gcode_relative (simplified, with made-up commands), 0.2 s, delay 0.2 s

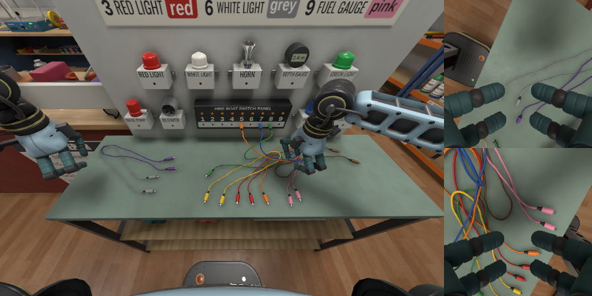R 411 -234 119, -1 0 -100, -95 -32 1, 25, tips 19 -21 109, 19 21 109, -19 21 109, -19 -21 109. L 362 382 176, -1 0 -100, 88 47 0, 25, tips 19 20 109, 19 -21 109, -19 -21 109, -19 21 109. Base. Head 0 48. Camera 131 0 502, 67 0 -74, 0 -100 0

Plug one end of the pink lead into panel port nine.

T1 G91 G1 X-17.8 Y0.1 Z-13.7 A0.0 B0.2 C20.3 S26.2
T2 G91 G1 X0.0 Y0.0 Z0.0 A0.0 B0.0 C0.0 S24.5
